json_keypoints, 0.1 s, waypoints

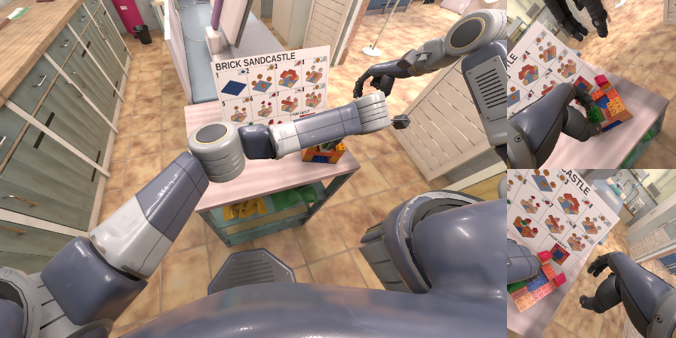R 509 -442 1051, 1 0 -100, 98 20 1, 49, tips 15 15 124, 24 78 125, 6 79 125, -10 40 66, -21 39 60. L 440 -327 954, 1 -1 -100, -97 24 -1, 32, tips 14 -23 124, 22 -70 126, 5 -70 125, -10 -43 56, -22 -41 51. Base. Camera 102 -15 1387, 53 -9 -84, -17 -99 0
{"right": {"points": [508.5, -442.0, 1170.7, 475.7, -449.2, 1050.5, 542.8, -435.4, 1050.9], "thumb": [15.1, 14.9, 124.1], "index": [23.5, 78.3, 125.3], "middle": [5.9, 78.6, 124.8], "ring": [-9.7, 40.4, 65.6], "little": [-21.4, 38.7, 59.5]}, "left": {"points": [438.8, -325.3, 1073.8, 414.5, -320.4, 953.6, 464.6, -333.0, 954.1], "thumb": [14.3, -23.0, 124.1], "index": [22.4, -69.6, 125.6], "middle": [5.3, -69.9, 125.0], "ring": [-10.0, -43.1, 55.7], "little": [-21.8, -41.5, 51.1]}, "base": [0.0, 0.0, 0.000]}

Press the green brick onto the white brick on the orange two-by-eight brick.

{"right": {"points": [507.8, -441.5, 1170.8, 475.2, -448.8, 1050.6, 542.0, -435.0, 1051.0], "thumb": [15.1, 14.8, 124.1], "index": [23.3, 78.4, 125.3], "middle": [5.9, 78.7, 124.8], "ring": [-9.7, 40.4, 65.4], "little": [-21.1, 38.8, 58.6]}, "left": {"points": [438.8, -327.3, 1075.0, 411.1, -319.5, 954.9, 467.3, -333.9, 955.0], "thumb": [14.3, -18.1, 124.2], "index": [22.3, -74.5, 125.6], "middle": [5.6, -75.3, 124.9], "ring": [-10.0, -42.2, 57.6], "little": [-21.1, -40.7, 52.0]}, "base": [0.0, 0.4, 0.000]}
